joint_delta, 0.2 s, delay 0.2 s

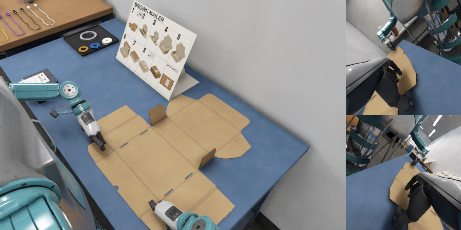R joints 0 41 -21 107 83 -68 -76, 295 -180 806, 0 21 -98, -2 98 21, 34, tips 15 13 110, 15 81 111, 6 44 75. L joints -2 46 -22 109 86 -62 -76, 286 193 806, 1 -21 -98, -2 98 -21, 34, tips 15 -13 110, 15 -81 111, 6 -44 75. Torso joints 356. Base. Camera 120 -423 1597, 45 51 -73, 76 -65 0

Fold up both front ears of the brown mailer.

R491495518500553499474501t500499501i500500500m500500499 L489495520499558498465501t500500501m500500500 B500500500
